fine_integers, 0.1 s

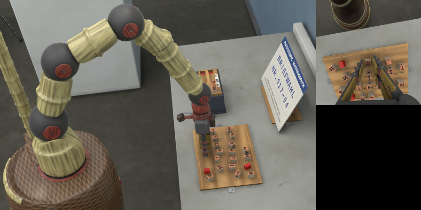R 555 -48 36, 0 0 -100, 49 87 0, 26. Camera 6 -1232 1385, 24 73 -64, 90 -41 -13
55467,-4759,3562,7988,30345,-54,2607

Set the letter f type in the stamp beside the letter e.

55462,-4761,3564,7985,30335,-43,1509
